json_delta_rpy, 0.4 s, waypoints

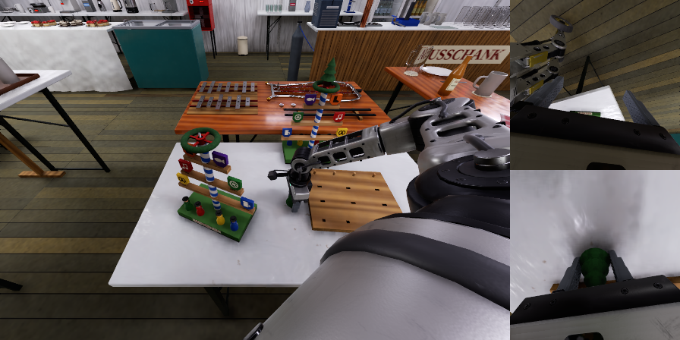R 340 -408 17, 0 0 -100, 84 -55 0, 49. L 301 356 254, 7 -25 -97, 97 26 0, 110. Base. Head -38 45. Camera 104 -50 592, 56 -43 -71, -61 -79 0

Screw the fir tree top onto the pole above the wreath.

{"right": {"position": {"x": 0.6, "y": 0.4, "z": 11.5}, "rotation": {"roll": 0.4, "pitch": -0.6, "yaw": -0.2}, "grip": 0.36}, "left": {"rotation": {"roll": 0.0, "pitch": 0.1, "yaw": -0.5}}}
